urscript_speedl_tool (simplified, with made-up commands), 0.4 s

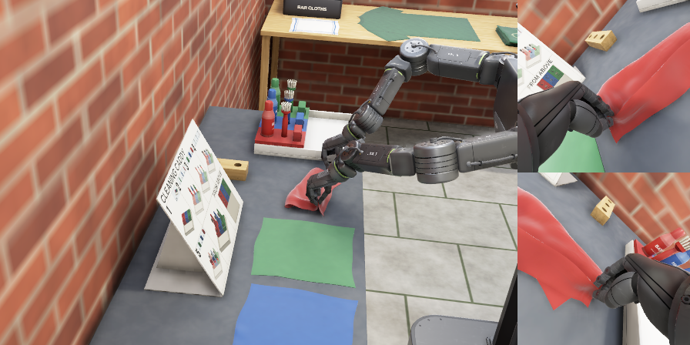R 273 958 1724, -1 100 0, -95 -1 30, 0, tips 15 31 104, 22 43 105, 5 41 105, -8 36 47, -18 36 43. L 213 958 1507, -1 100 0, 95 1 -30, 0, tips 13 -32 103, 20 -42 105, 4 -39 104, -8 -36 47, -18 -35 43. Base. Camera 996, 2 50 87, 100 -4 0

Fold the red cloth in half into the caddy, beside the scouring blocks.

right: speedl(in_tool([0.009, 0.020, -0.099, -0.11, 0.01, -0.16]), a=5)
right: rq_move(255)
right: set_thumb([0.000, 0.000, 0.000])
right: set_index([0.000, 0.000, 0.000])
right: set_middle([0.000, 0.000, 0.000])
right: set_ring([0.000, 0.000, 0.000])
right: set_little([0.000, 0.000, 0.000])
left: speedl(in_tool([-0.002, 0.010, -0.100, 0.10, -0.01, -0.17]), a=5)
left: rq_move(255)
left: set_thumb([0.000, 0.000, 0.000])
left: set_index([0.000, 0.000, 0.000])
left: set_middle([0.000, 0.000, 0.000])
left: set_ring([0.000, 0.000, 0.000])
left: set_little([0.000, 0.000, 0.000])
set_base([0.000, 0.000, 0.000])
